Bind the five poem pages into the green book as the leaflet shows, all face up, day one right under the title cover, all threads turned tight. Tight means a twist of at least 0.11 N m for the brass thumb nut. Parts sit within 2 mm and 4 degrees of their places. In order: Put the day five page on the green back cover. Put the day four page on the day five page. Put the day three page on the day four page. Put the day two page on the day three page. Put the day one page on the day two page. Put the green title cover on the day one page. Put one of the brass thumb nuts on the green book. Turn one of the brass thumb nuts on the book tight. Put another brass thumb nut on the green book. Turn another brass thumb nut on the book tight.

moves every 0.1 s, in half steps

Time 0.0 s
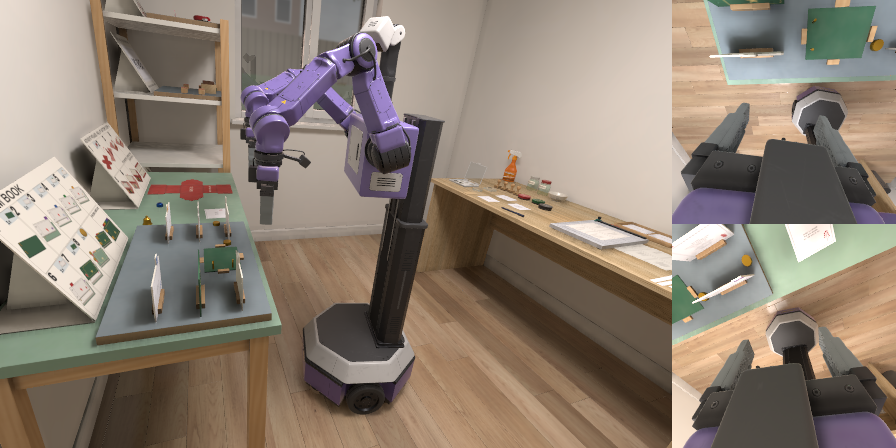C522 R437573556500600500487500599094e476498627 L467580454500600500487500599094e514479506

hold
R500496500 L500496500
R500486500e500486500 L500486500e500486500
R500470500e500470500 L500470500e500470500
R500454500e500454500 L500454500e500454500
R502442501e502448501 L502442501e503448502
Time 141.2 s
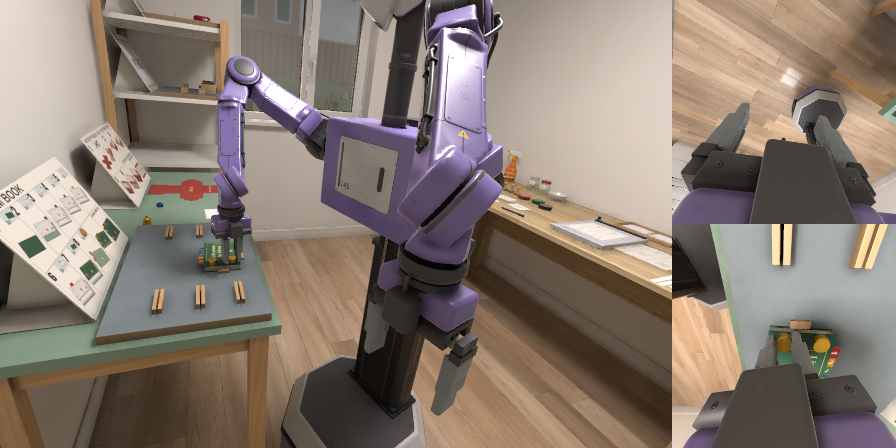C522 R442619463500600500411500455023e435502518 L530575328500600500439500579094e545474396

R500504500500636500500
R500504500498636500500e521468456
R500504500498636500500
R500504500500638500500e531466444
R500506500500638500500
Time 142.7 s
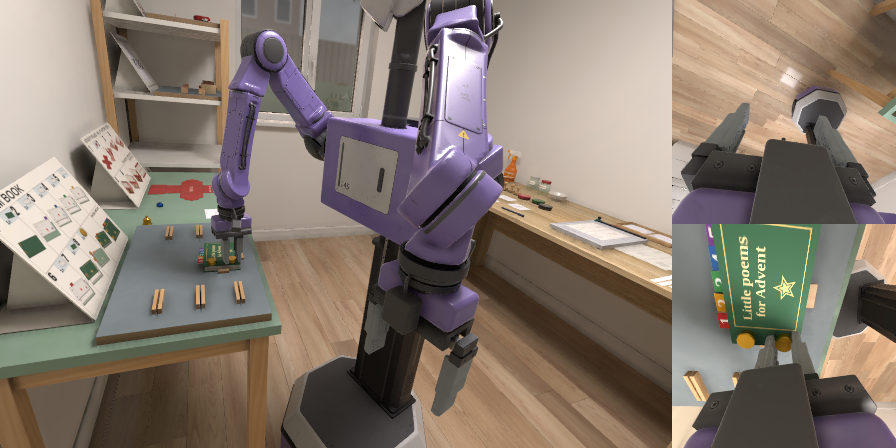C522 R442619463500600500589500546023e456485486 L530575327500600500439500579094e545474396

R500506500500618500500
R500506500500600500500
R500506500500574500500
R500506500500552500510
R500506500500528500500
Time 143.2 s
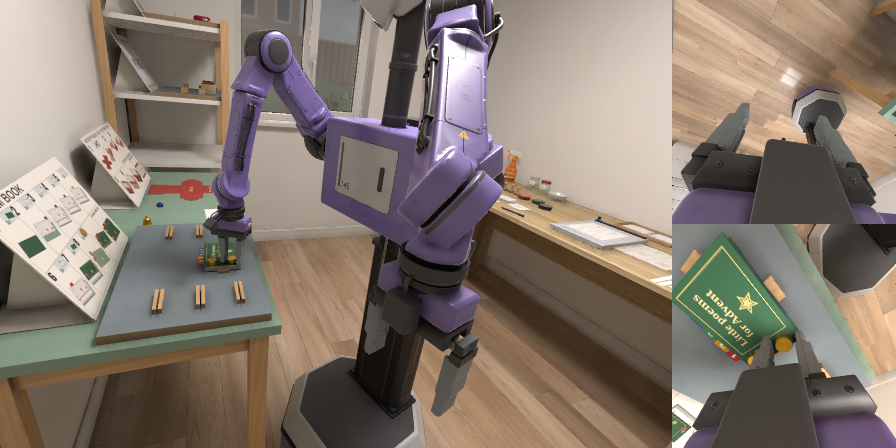C522 R442620463500600500599500484033e460485481 L530575328500600500439500579094e545474396

hold
hold
R500498502500492500500
R500498502500452500500
R500500500500404500500
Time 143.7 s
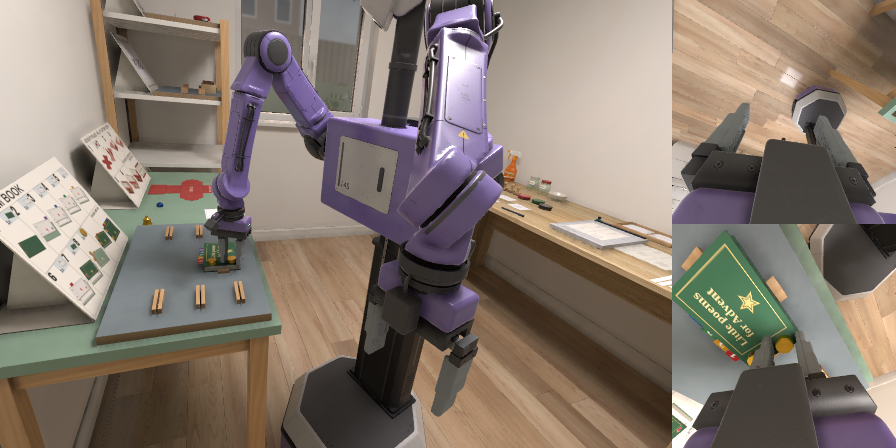C522 R442620463500600500600500497033e460485481 L530575327500600500439500579094e545474396

R500500500500370500500
R500500500500358500500
R500500500500358500500e469506538
R500500500500358500500
R500500500502358500500
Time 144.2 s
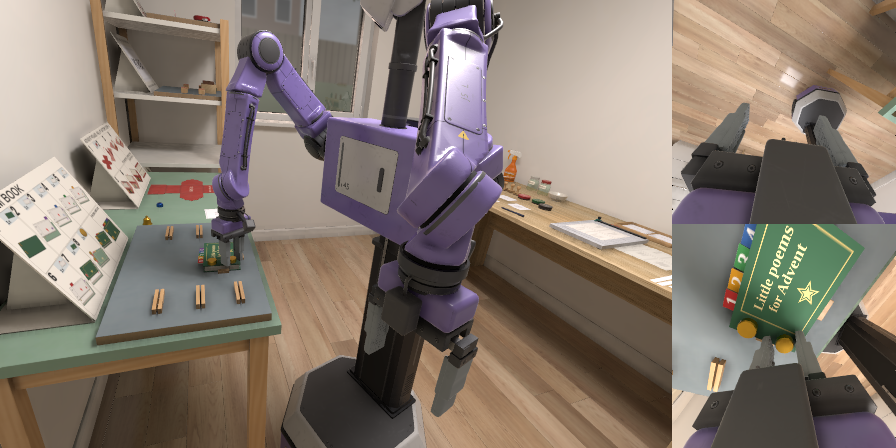C522 R442620463500600500549500587033e454486488 L530575327500600500439500579094e545474396

R500500500502358500500e460514550
R500500500500358500500
R500500500500358500500
R498500502500358500500
R500500500502358500500e454534568
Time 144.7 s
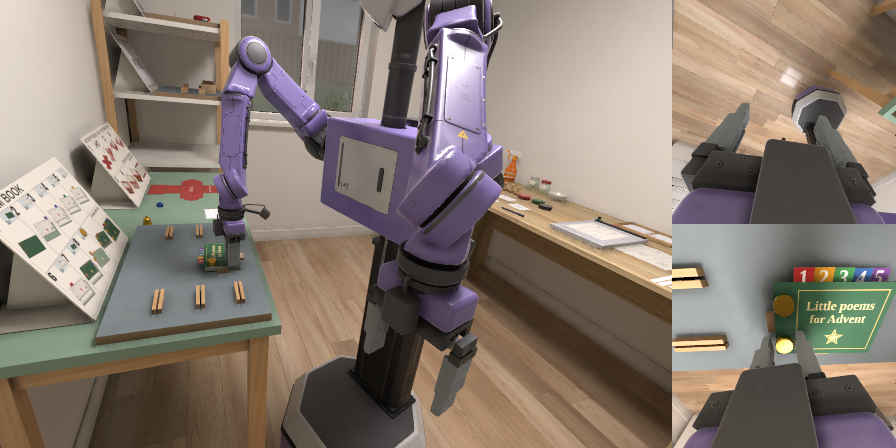C522 R442620463500600500444500583033e445490500 L529575328500600500439500579094e545474396

R500500500502358500500
R500500500500358500500
R498500500500356500500e467540556
R500500500500356500500
R500498500502358500500e474540549
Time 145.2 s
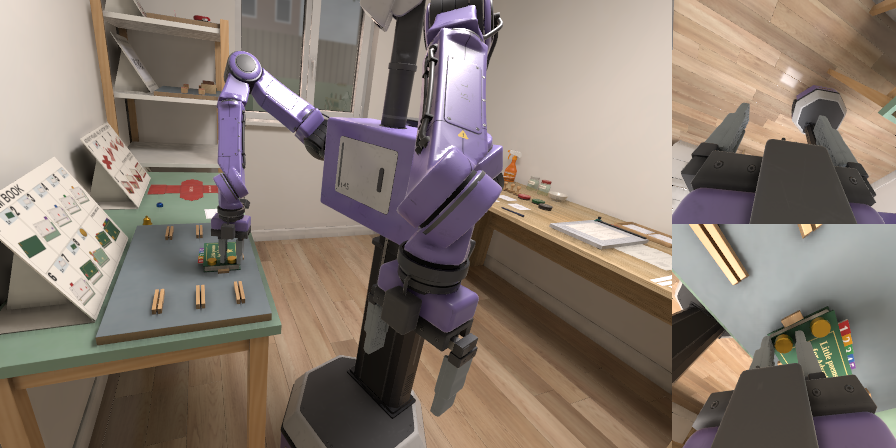C522 R442620463500600500401500486033e437498514 L529575328500600500439500579094e545474396

R500500500502358500500
R500500500500358500500e480538541
R500500500500356500500
R500500500500356500500e487534534
R500500500500356500500
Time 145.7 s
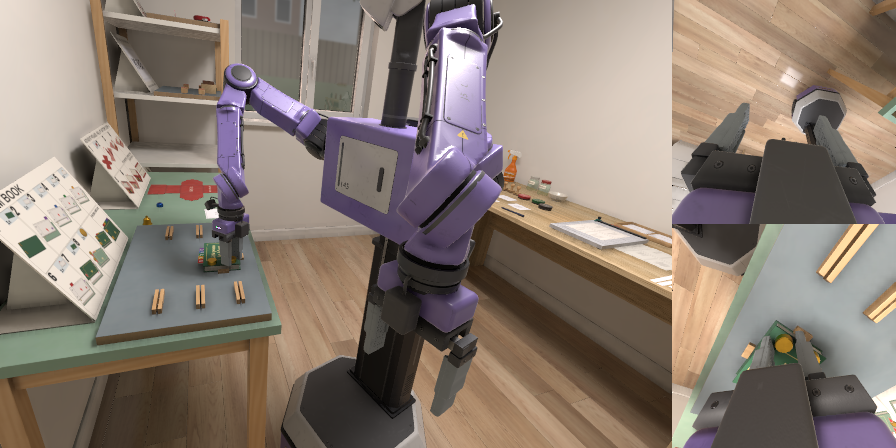C522 R442620463499600500468500405033e433506522 L529575328500600500439500579094e545474396

R500500500500358500500e490534529
R500498500500358500500
R500500500502358500500e491530525
R500500500502356500500
R500500500500356500500
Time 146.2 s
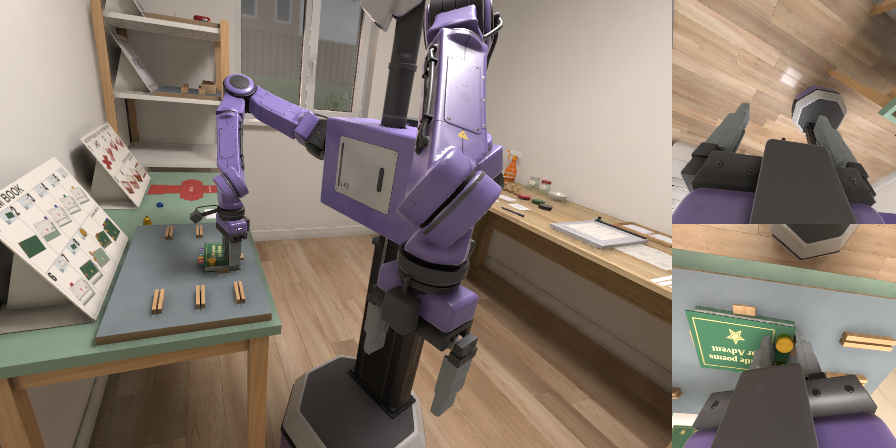C522 R442620463499600501570501429033e431513527 L529575328500600500439500579094e545474396

R500500500500364498500e496524519
R502500500500406498500
R500500500500454500500
hold
R500500500500498500500
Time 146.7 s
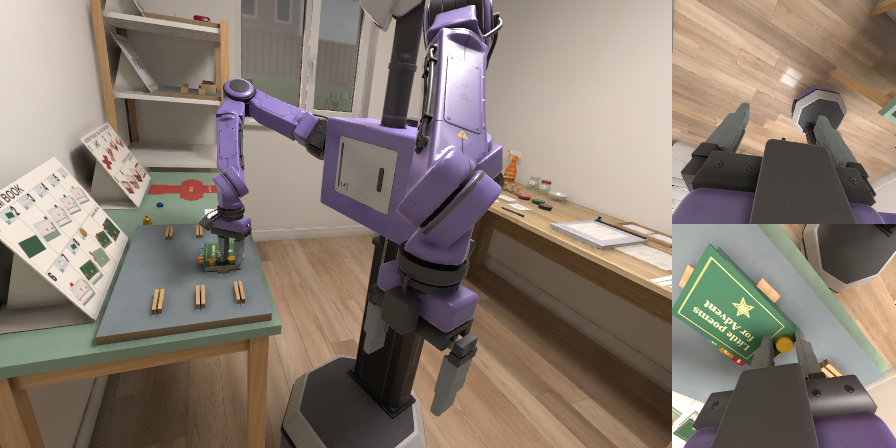C522 R442620463500600500596500474033e430516530 L529575327500600500439500579094e545474396

hold
hold
R500500500500500500467
hold
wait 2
R500500500500508500500
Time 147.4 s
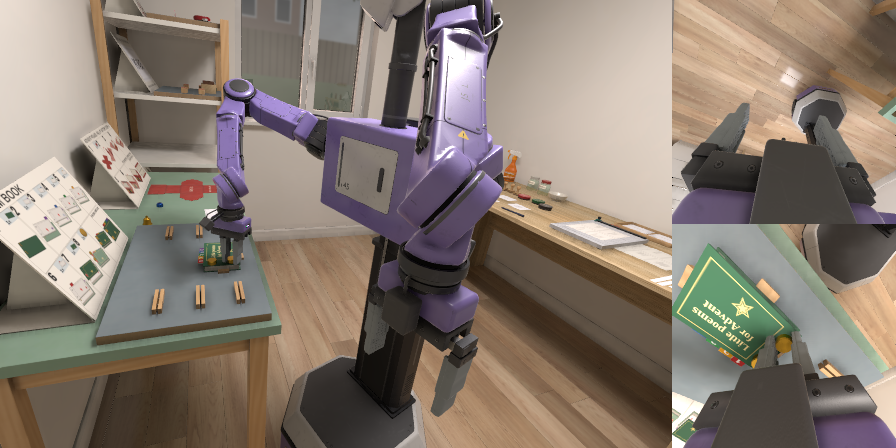C522 R442620463500600500597500474023e430516530 L530575327500600500439500579094e545474396

R500500500500546500500
R500500500500590500500e502486491
R500500500500622502500
R500500500500634502500e503478487
R500500500500636500500
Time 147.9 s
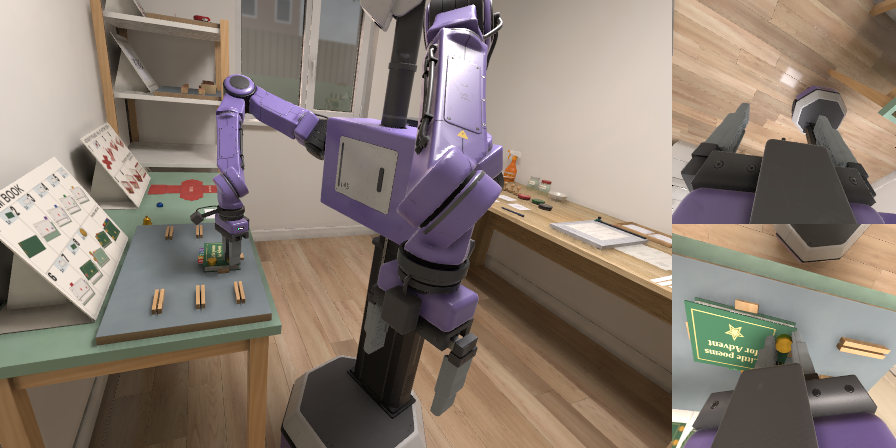C522 R442620463500600500561500421023e431513528 L529575328500600500439500579094e545474396

R500500500500636500500
R500500500500634500500e507472476
R500500500500634500500
R500500500500634502500e509474475
R500500500500636502500
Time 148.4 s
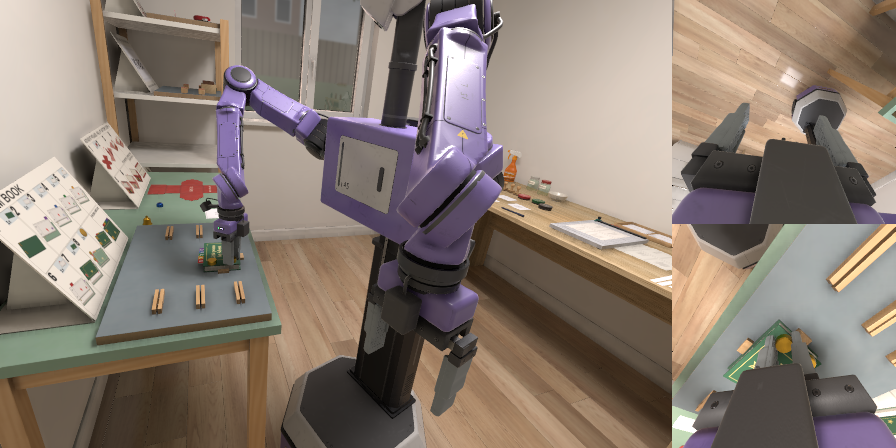C522 R442620463500600500463500407023e433507523 L529575328500600500439500579094e545474396

R500500500500636502500
R500500500500636500500e515468466
R500500500500634500500
R500500500500634500500e517468464
R500500500500634500500e521466458
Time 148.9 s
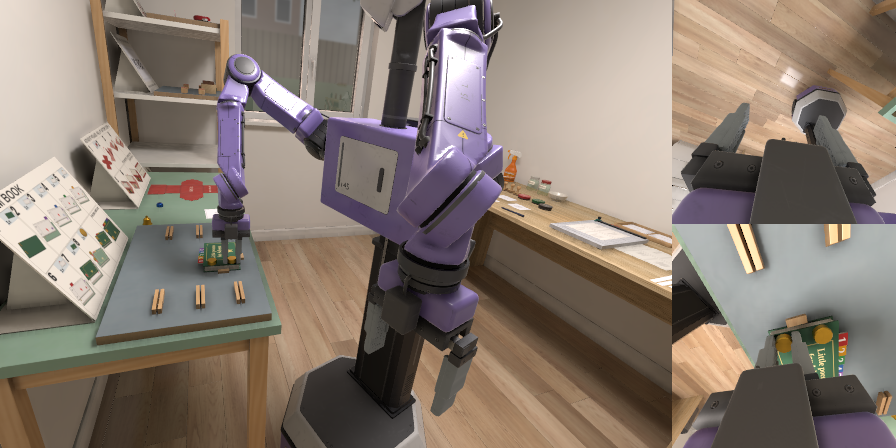C522 R442620463500600500401500486023e436500515 L529575328500600500439500579094e545474396

R500500500500636502500e525466456
R500500500500636502500
R500500500500636502500
R500500500500634502500e538464438
R498500500500634502500
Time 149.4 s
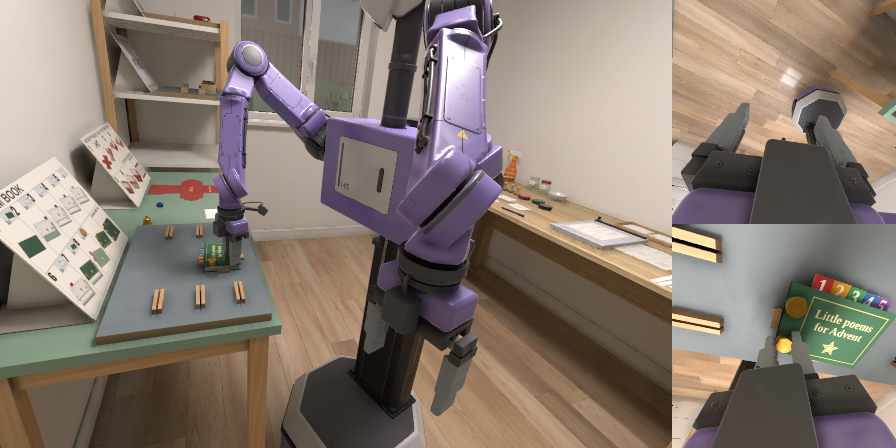C522 R442620463500600500438500579023e443492504 L529575328500600500439500579094e545474396

R498500500500634502500
R498500500500634502500e542476440
R498500500500634502500
R498500500500634502500
R498502500500634502500
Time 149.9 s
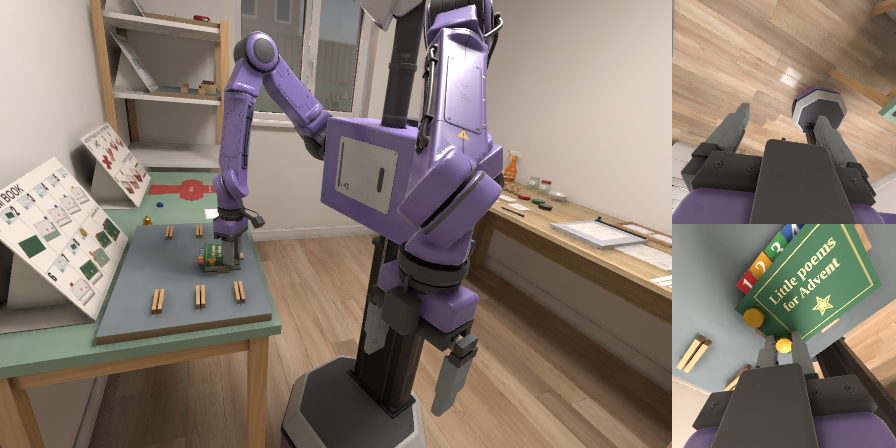C522 R442620463500600500536500593023e451487491 L530575327500600500439500579094e545474396

R498502500500634502500
R498502500500634500500
R498502500500632500500e526496470
R498502500500616502500
R498502500500598502500
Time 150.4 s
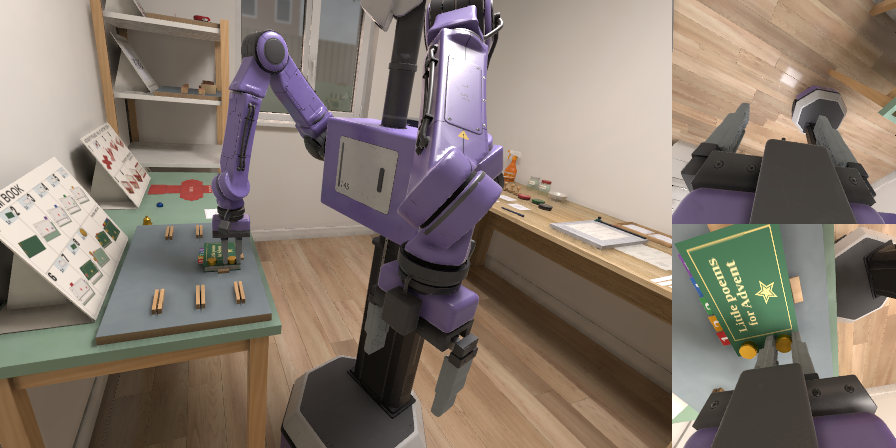C522 R442620463500600500598500518023e458485483 L530575328500600500439500579094e545474396

R500502500500570502500
R500500500500548500510
R500500500500526500500
hold
hold
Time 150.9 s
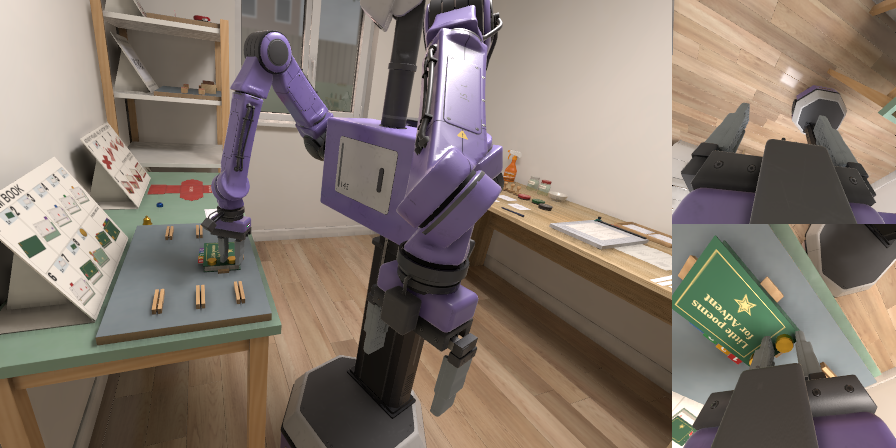C522 R442620463500600500598500481033e460485481 L529575327500600500439500579094e545474396

R500500502500490502500
R500500502500450500500
R500500500500404500500
R500500500500370500500
R500500500500358500500
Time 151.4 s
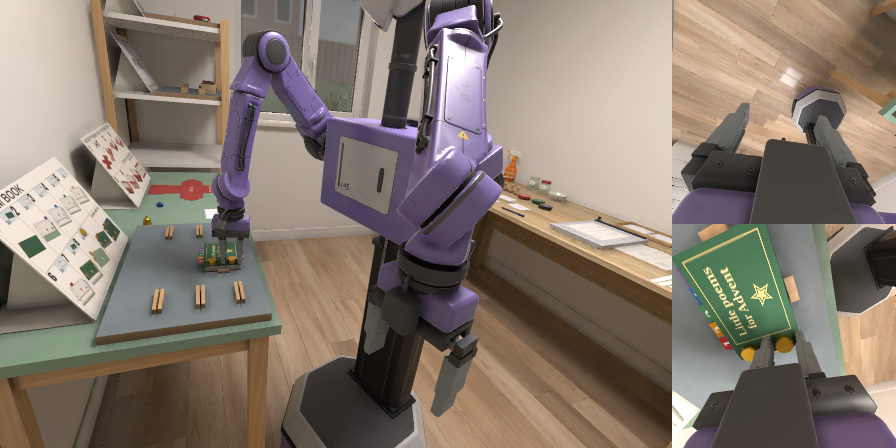C522 R442620463500600500596500528033e458485483 L529575327500600500439500579094e545474396

R500500500502356500500
R500500500502358500500e467506538
R500500500500358500500
R500500500500358500500
R500500500500358500500e458516552
